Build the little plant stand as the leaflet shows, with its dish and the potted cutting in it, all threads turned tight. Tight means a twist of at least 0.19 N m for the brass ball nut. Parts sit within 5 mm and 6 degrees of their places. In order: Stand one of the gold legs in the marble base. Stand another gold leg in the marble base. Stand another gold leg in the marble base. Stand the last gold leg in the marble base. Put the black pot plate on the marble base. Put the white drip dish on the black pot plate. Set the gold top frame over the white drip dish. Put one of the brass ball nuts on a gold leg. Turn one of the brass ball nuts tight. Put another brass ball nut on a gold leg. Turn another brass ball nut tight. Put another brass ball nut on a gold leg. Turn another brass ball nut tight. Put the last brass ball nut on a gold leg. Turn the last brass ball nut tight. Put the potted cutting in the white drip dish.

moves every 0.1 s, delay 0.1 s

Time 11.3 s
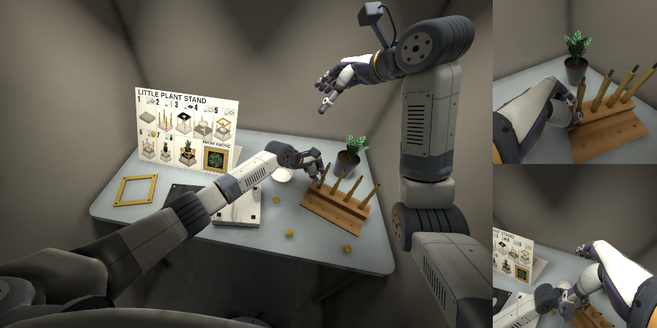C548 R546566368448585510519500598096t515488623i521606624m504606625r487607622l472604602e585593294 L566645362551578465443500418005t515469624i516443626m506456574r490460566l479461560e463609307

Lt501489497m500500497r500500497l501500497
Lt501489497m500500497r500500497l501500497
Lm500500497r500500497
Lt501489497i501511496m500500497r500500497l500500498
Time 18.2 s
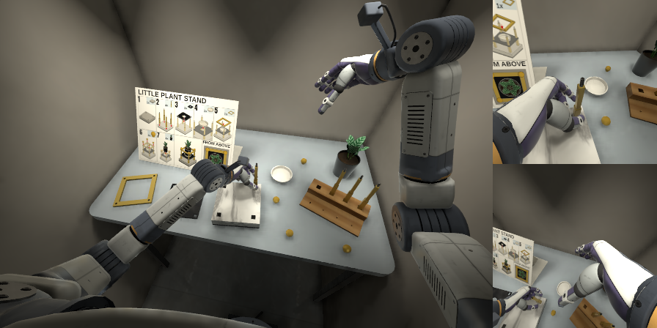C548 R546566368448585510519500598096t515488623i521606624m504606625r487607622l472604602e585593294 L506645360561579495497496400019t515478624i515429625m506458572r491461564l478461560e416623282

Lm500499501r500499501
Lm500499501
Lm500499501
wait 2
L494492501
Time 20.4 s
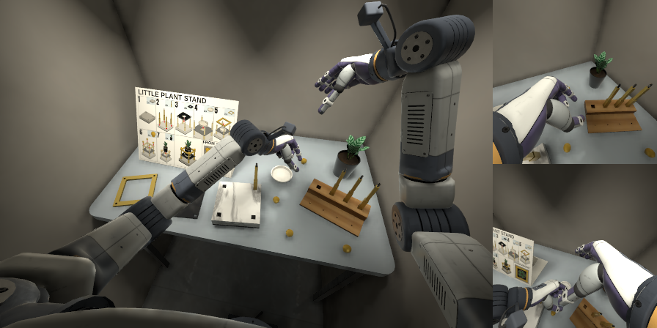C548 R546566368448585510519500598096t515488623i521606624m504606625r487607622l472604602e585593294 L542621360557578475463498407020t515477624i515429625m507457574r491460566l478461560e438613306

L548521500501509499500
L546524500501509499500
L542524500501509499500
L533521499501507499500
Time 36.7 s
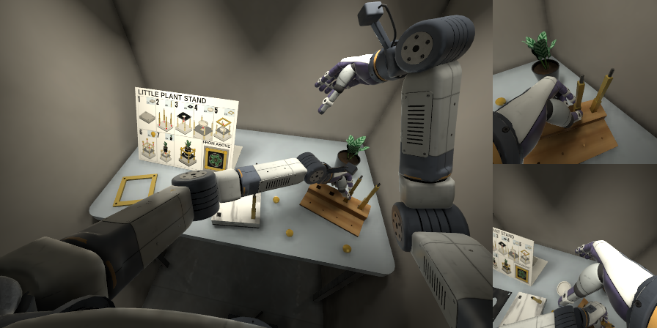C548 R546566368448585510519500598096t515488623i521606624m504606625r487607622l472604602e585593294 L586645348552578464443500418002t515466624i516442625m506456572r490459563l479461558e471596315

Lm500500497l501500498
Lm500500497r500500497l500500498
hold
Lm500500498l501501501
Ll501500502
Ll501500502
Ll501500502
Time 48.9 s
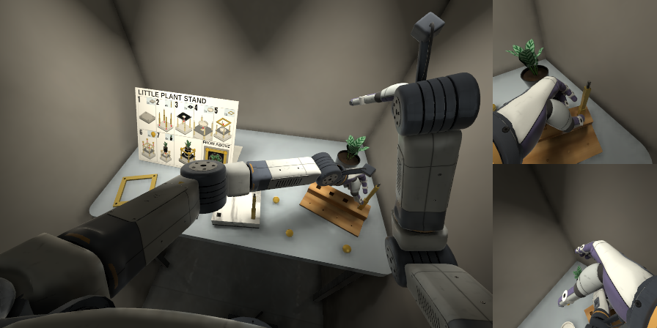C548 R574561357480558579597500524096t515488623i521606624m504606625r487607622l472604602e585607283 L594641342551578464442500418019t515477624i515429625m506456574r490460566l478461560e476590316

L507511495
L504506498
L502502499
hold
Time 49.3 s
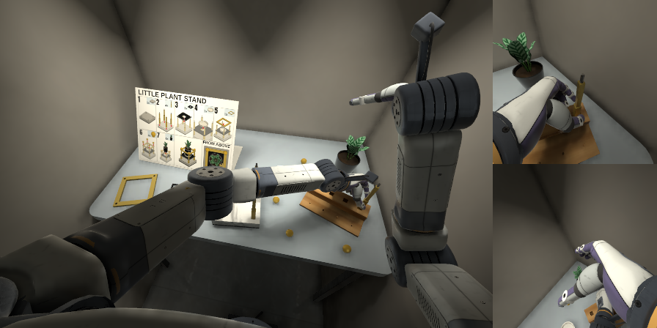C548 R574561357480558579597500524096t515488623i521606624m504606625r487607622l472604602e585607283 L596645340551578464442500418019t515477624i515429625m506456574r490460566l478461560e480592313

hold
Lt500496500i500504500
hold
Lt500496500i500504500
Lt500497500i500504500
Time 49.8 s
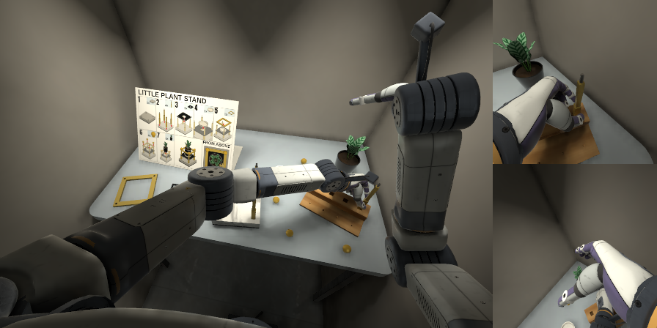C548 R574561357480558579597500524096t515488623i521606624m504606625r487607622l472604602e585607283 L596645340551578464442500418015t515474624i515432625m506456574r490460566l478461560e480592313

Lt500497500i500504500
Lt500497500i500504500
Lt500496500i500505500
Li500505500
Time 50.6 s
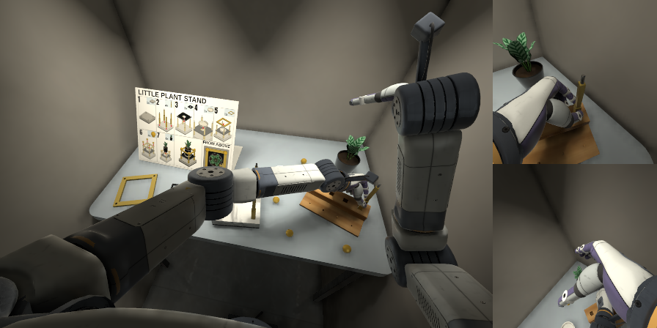C548 R574561357480558579597500524096t515488623i521606624m504606625r487607622l472604602e585607283 L596645340551578464442500418004t515468624i516441626m506456574r490460566l478461560e480592313

Lt501492497i501509496m500500497r500500497l501500497
Lt502489496i502511496
Lm500500497r500500497
Lt501489497m500500497r500500497l501500498
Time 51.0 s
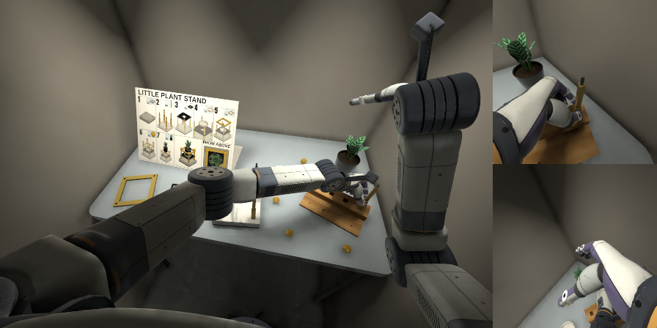C548 R574561357480558579597500524096t515488623i521606624m504606625r487607622l472604602e585607283 L596645340551578464442500418003t515467624i516443625m506456572r490460563l479461557e480592313

Lm500500497l501500498
Lm500500497r500500497l500500498
Lm500500497l500500498
Lr500499498l501501501
Ll501500502
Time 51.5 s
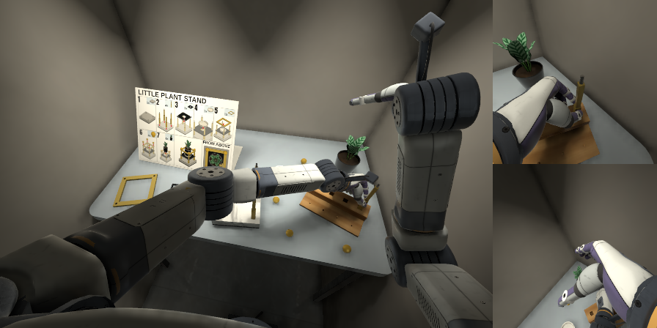C548 R574561357480558579597500524096t515488623i521606624m504606625r487607622l472604602e585607283 L596645340551578464442500418002t515467624i516442625m507456566r490459559l479461555e480592313

Lm500500499l501500502
Ll501500502
hold
Ll501501501
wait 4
L500491500
L500483500
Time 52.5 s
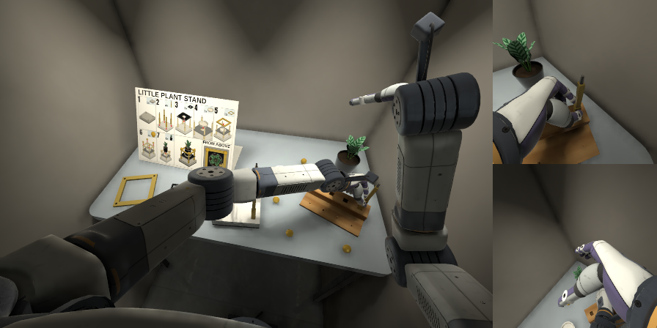C548 R574561357480558579597500524096t515488623i521606624m504606625r487607622l472604602e585607283 L596644340551578464442500418003t515467624i516442625m507456566r490459559l480462557e479592314

L500478500
L500479500e496489509
L500487500
hold
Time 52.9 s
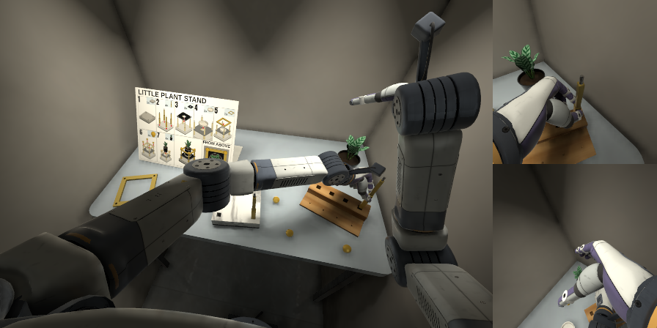C548 R574561357480558579597500524096t515488623i521606624m504606625r487607622l472604602e585607283 L596636340551578464442500418002t515467624i516442625m507456566r490459559l480462557e478588316

hold
L489492503500497500500
L477484505500494500500
L463480508500493500500
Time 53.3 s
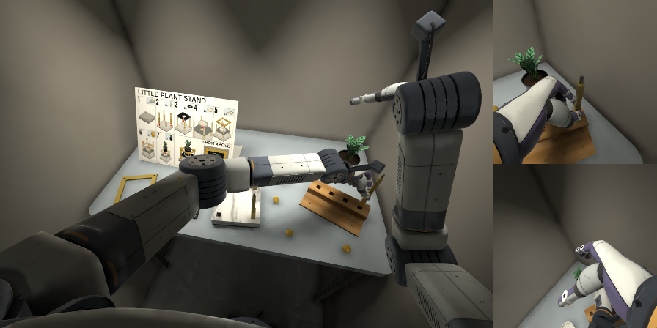C548 R574561357480557579597500524096t515488623i521606624m504606625r487607622l472604602e584607283 L593633341552578466445500417002t515466624i516442625m507456566r490459559l480462557e475588318

L454480509500493500500
L448483509500493500500
L446486508499493500500e446500507
L446489506499493500500e447498504
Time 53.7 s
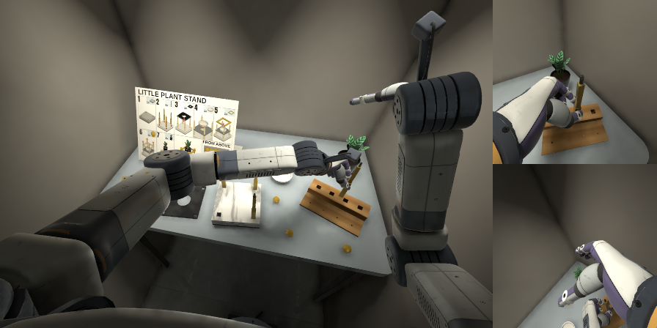C548 R574561357480557579597500524096t515488623i521606624m504606625r487607622l472604602e585607283 L574625345556578472454501411002t515466624i516442625m507456566r490459559l480462557e456589323

L444490505499494500500e446499500
L444492503499494500500e447499496
L444492502500494500500e448497493
L444494500500494501500e448496490
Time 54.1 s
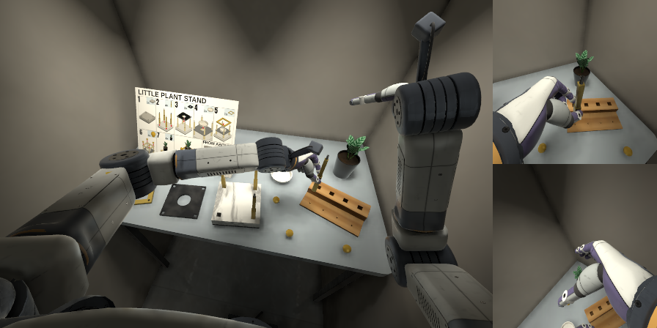C548 R574561357480557579597500524096t515488623i521606624m504606625r487607622l472604602e585607283 L551621347559578477464501407002t515466624i516442625m507456566r490459559l480462557e433589323

L444497499499495501500e448496486
L443499498499495500500e448495482
L444500496500495500500e449493478
L443502494500494500500e450491474
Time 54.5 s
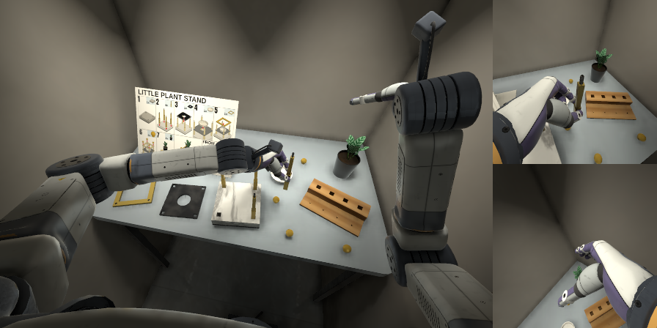C548 R574561357480557579597500524096t515488623i521606624m504606625r487607622l472604602e585607283 L527620347560578483472501404002t515466624i516442625m507456566r490459559l480462557e411587317

L444502492499494500500
L446506490499495500500
L447508488500495500500
L446511486500495500500
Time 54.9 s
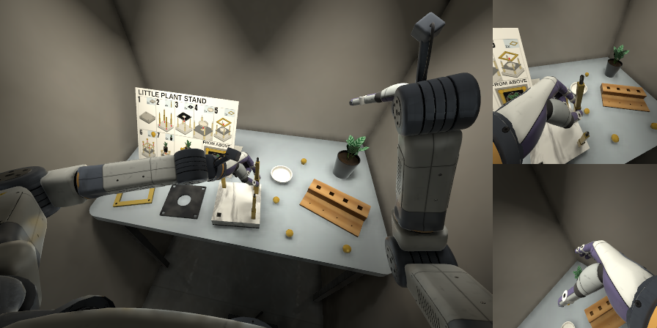C548 R574561357480557579597500524096t515488623i521606624m504606625r487607622l472604602e585607283 L503622343562578488480500402002t515466624i516442625m507456566r490459559l480462557e390583305

L449514484500495500500
L452519482500495500500
L458523482499495500500
R500500500 L469525485499496500500
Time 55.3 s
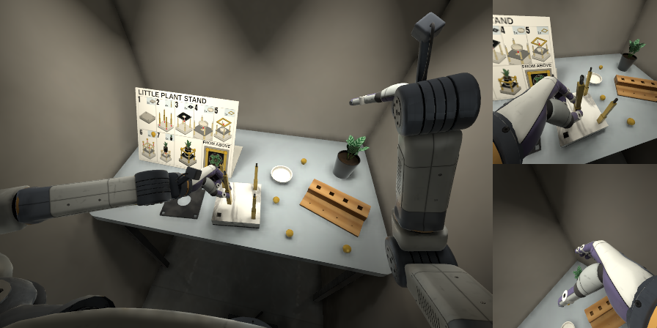C548 R574561357480557579597500524096t515488623i521606624m504606625r487607622l472604602e585607283 L482628337563578493488501401002t515466624i516442625m507456566r490459559l480462557e374577287

L482523490500497500500
L493514495
L498505499
hold
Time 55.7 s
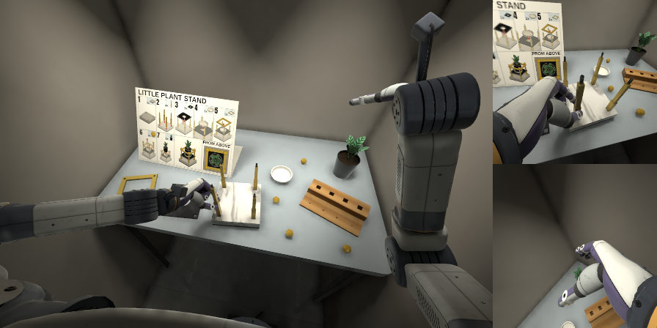C548 R574561357480558579597500524096t515488623i521606624m504606625r487607622l472604602e585607283 L475636333563577495491500400002t515466624i516442625m507456566r490459559l480462557e370575279

hold
L500500500499498501500e501498504
L500501500498496501500
L500501501499496501500
L500502500499497501500
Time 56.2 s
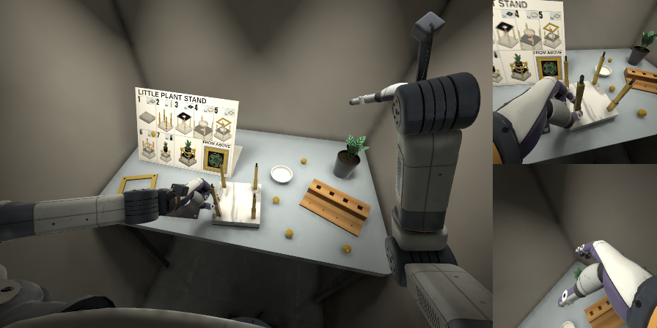C548 R574561357480558579597500524096t515488623i521606624m504606625r487607622l472604602e585607283 L475636333562578496495499400002t515466624i516442625m507456566r490459559l480462557e370575280

L500503500499497501500
L501506500499498501500
L501510500
L500513500
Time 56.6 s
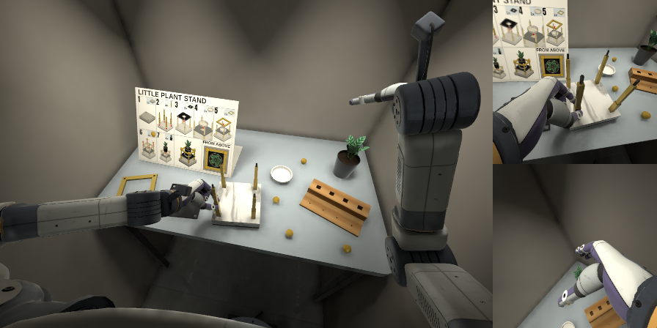C548 R574561357480558579597500524096t515488623i521606624m504606625r487607622l472604602e585607283 L475638333561579497499497400002t515466624i516442625m507456566r490459559l480462557e371577281

L499516500
L500516500
L500510499
hold
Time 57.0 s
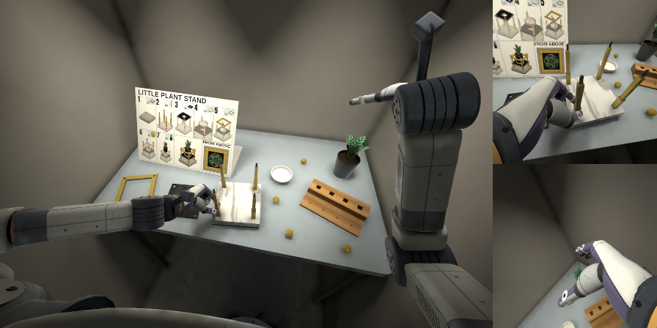C548 R574561357480558579597500524096t515488623i521606624m504606625r487607622l472604602e585607283 L475644333561579497498497400002t515466624i516442625m507456566r490459559l480462557e372580280

L500500500
hold
Lt501492498i501508498l500501501
Lt500497499i500503499l500500501
Lt500501500i500499500l500499500
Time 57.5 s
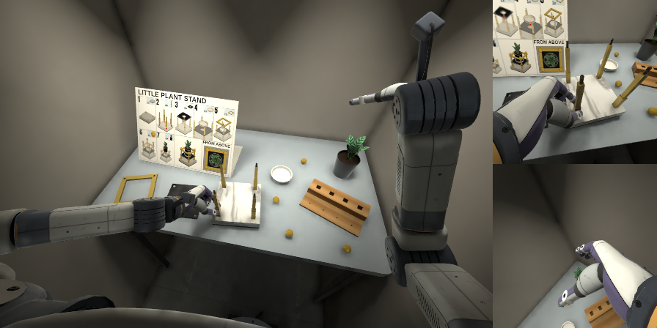C548 R574561357480558579597500524096t515488623i521606624m504606625r487607622l472604602e585607283 L475645333561579497498497400003t515466624i516442625m507456566r490459559l480462557e372580280

Lt500503500i500497500l500499499
Lt500505500i500495500
Lt500511500i499488500m500500502r500500502l500500501
Lt500507500i499490500r500500504
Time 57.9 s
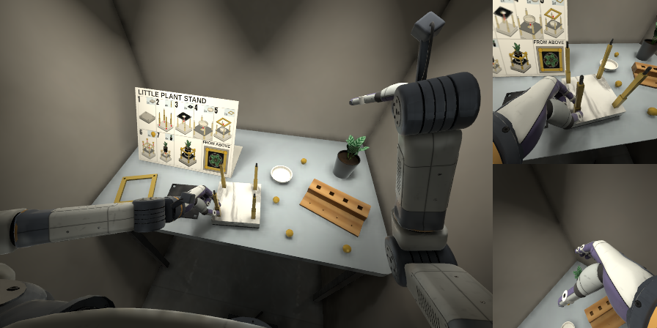C548 R574561357480558579597500524096t515488623i521606624m504606625r487607622l472604602e585607283 L475645333561579497498497400007t515470624i516439625m507456566r490459559l479462556e372580280

Lm500502505l500500502
Lm500500506r499500503
Lm500500505
Lr500500502l500499501
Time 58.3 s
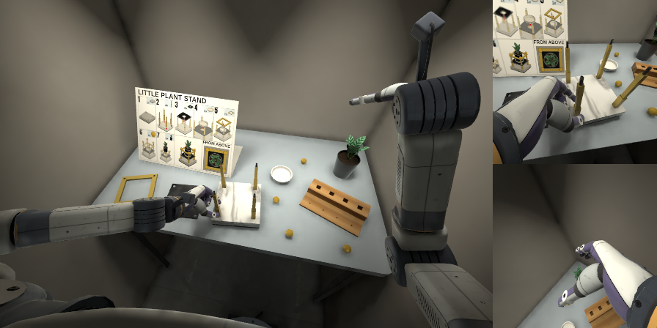C548 R574561357480558579597500524096t515488623i521606624m504606625r487607622l472604602e585607283 L475645333561579497498497400019t515477624i515429625m507457571r490459563l479462558e372580280

L499500500m500500502r500500502
hold
Lr500501501
L500499500r500501501
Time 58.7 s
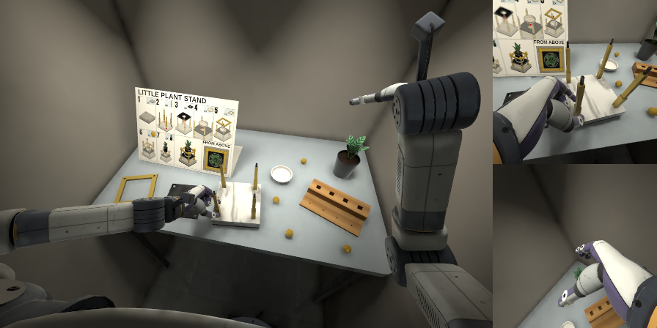C548 R574561357480558579597500524096t515488623i521606624m504606625r487607622l472604602e585607283 L475645333561579497498497400019t515477624i515429625m507457574r490459565l478461559e372580280

hold
hold
hold
L495494500
L490488500
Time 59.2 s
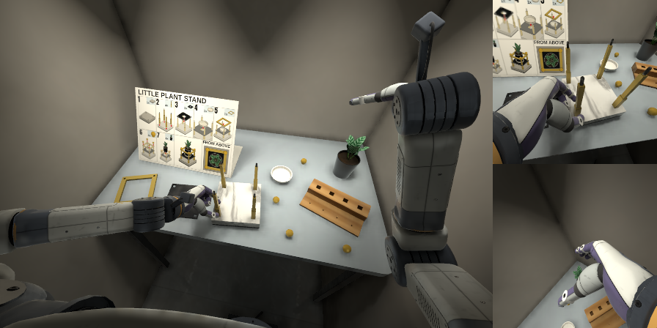C548 R574561357480558579597500524096t515488623i521606624m504606625r487607622l472604602e585607283 L475644333561579497498497400019t515477624i515429625m507457574r490460566l478461559e372580280

L486482501
L485480501
L487482501
L490487501
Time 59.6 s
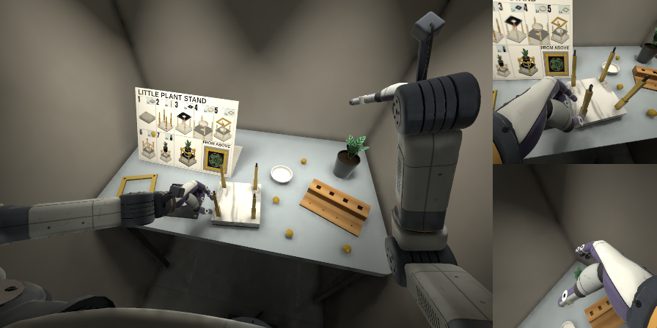C548 R574561357480557579597500524096t515488623i521606624m504606625r487607622l472604602e585607283 L470638333561579497499498400019t515477624i515429625m507457574r490460566l478461559e368572278

L494493501
hold
L500500500
hold
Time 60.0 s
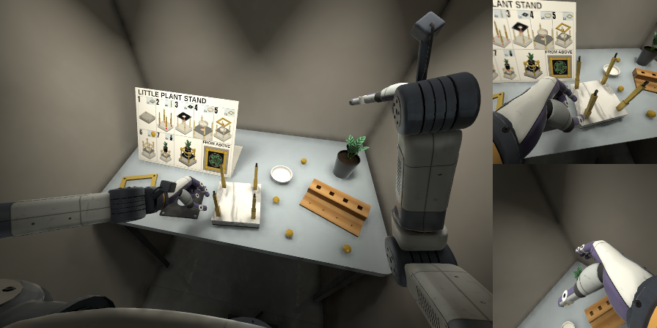C548 R574561357480558579597500524096t515488623i521606624m504606625r487607622l472604602e585607283 L467634334561579497498497400019t515477624i515429625m507457574r490460566l478461559e366568276

hold
Lt500504501i499495501
Lt500515503i499484502
Lt500526501i500476500
Lt501528498i501473497
Lt501521496i501481496
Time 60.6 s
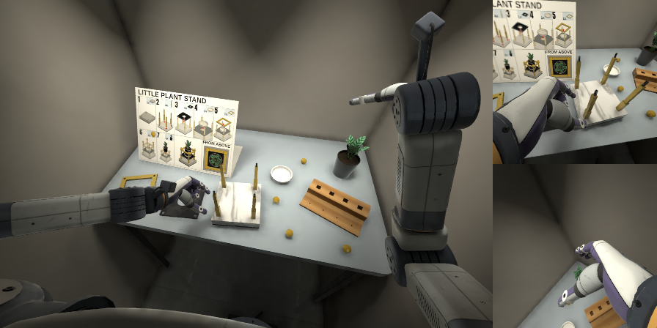C548 R574561357480558579597500524096t515488623i521606624m504606625r487607622l472604602e585607283 L467634334561579497498497400042t514492627i514413627m507457574r490460566l478461559e366568276

hold
Li500497499
Lt500501500
Lt500496501i500504501
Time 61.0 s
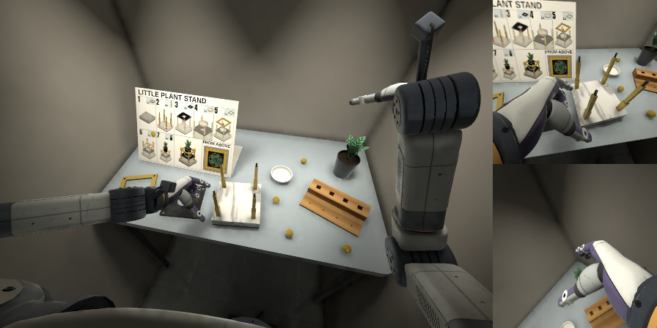C548 R574561357480558579597500524096t515488623i521606624m504606625r487607622l472604602e585607283 L467634334561579497498497400072t515512623i515394623m507457574r490460566l478461559e366568276

L495497501500500503500t500484501i500518498
L489493502500501508500t500484500i500518497
L483494503501501513500t500487495i500516489
L480499503501502517500t500490489i500506492
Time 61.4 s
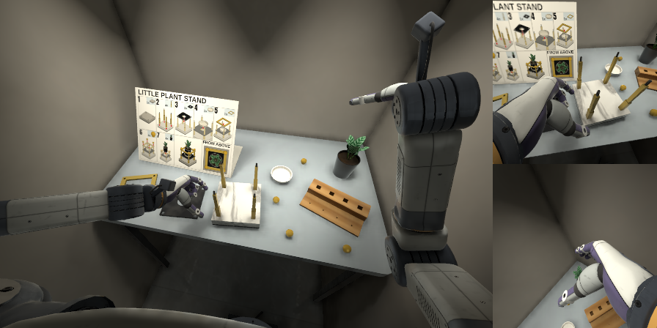C548 R574561357480558579597500524096t515488623i521606624m504606625r487607622l472604602e585607283 L463633334555583497498498400047t515497624i515413621m507457574r490460566l478461559e366565275

L478505505501502519500t500496494i500504493
L478510506501502519500t500497494i500502496
L479516506502502520500t500498498i500501499
L480518506502502520500t500493498i501504500m500500498r500499499l501500499
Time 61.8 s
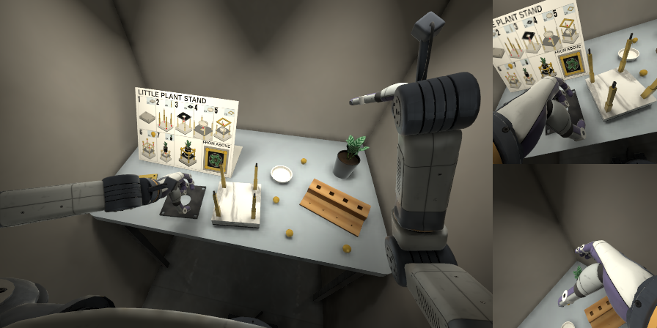C548 R574561357480557579597500524096t515488623i521606624m504606625r487607622l472604602e585607283 L454635336534594497496498400037t516490616i515419612m507457574r490460566l478461559e366565276

L481521506502503520500t500498497i500499500m499500500r500499500l501500500
L482523506502503520500t500497500i500503499m500500499
L484527505502502519500t500495500i500506498m500500497r500500497l500500498
L486529504502502519500t500503500i500499499m500500499r500501500l500500499e512518515
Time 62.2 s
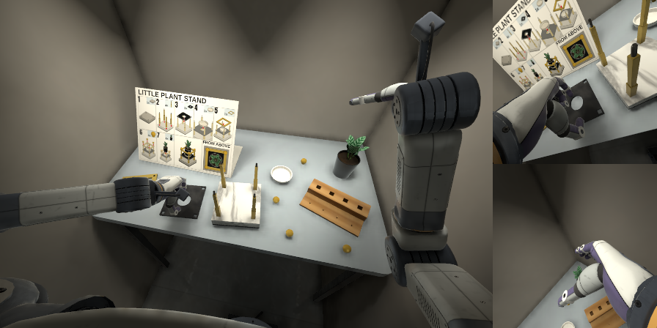C548 R574561357480558579597500524096t515488623i521606624m504606625r487607622l472604602e585607283 L445644338505600499492499400032t516486612i516420612m506457574r490459566l479461559e368570280

L490527503502501516500t500503497m500500502r500500501l500500501
L495523502502501513500r500500502
L498515500501501508500
L499506500
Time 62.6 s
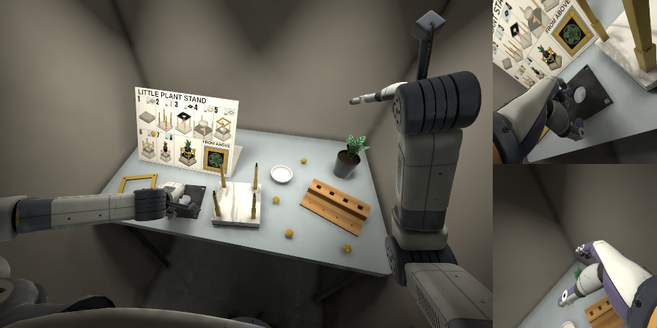C548 R574561357480558579597500524096t515488623i521606624m504606625r487607622l472604602e585607283 L440656340480598502490500400034t515487610i516420611m506457574r490460566l479461560e374578286

hold
L500500500
hold
L500507500
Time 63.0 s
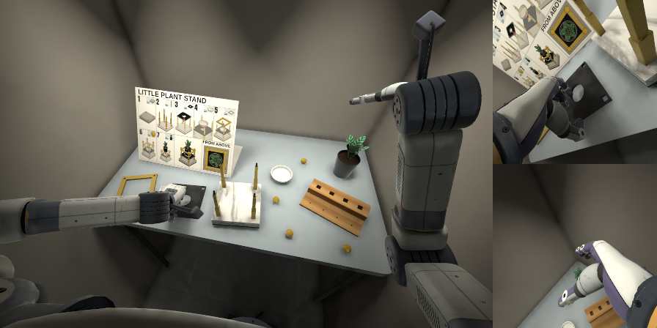C548 R574561357480558579597500524096t515488623i521606624m504606625r487607622l472604602e585607283 L439657340479598502490500401034t516487610i516420611m506457574r490460566l479461560e374579286

L500516500
L500520499
L500519499
L500512500
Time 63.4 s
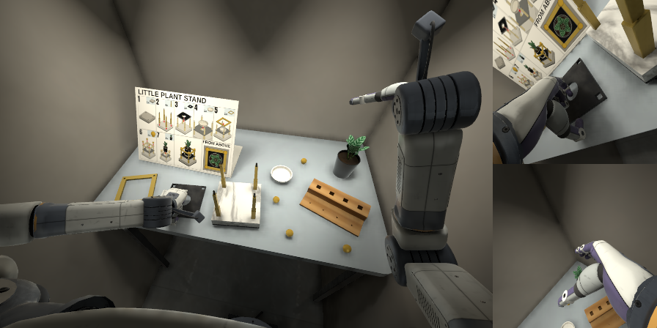C548 R574561357480558579597500524096t515488623i521606624m504606625r487607622l472604602e585607283 L439664340479598502490500401034t516487610i516420611m506457574r490460566l479461560e375582286

L500505500
Li500499501
hold
Lt501498499i501502498
Lt501495497i501505497
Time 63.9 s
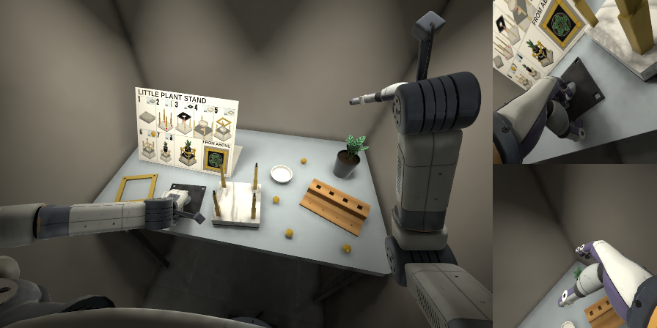C548 R574561357480557579597500524096t515488623i521606624m504606625r487607622l472604602e585607283 L439664340479598503490501401034t515487609i515420610m506457575r490460566l479461560e376582286

hold
L500503500t501496498i500504499
Lt501494499i500505500
Lt501500500
